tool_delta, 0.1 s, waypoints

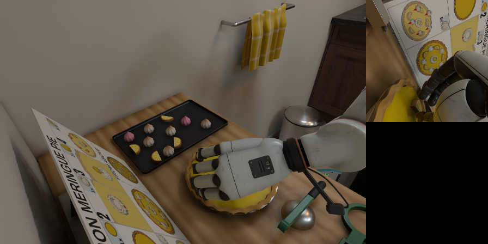R 39 454 358, -47 71 53, -85 -21 -48, 21, tips 19 44 177, 30 87 179, 6 86 177, -18 80 173, -40 84 155. Camera 1370, -3 60 80, 100 6 0

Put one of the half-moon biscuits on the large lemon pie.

R499500499499501499508t501496500i500506499m500506500r500511500l501510500
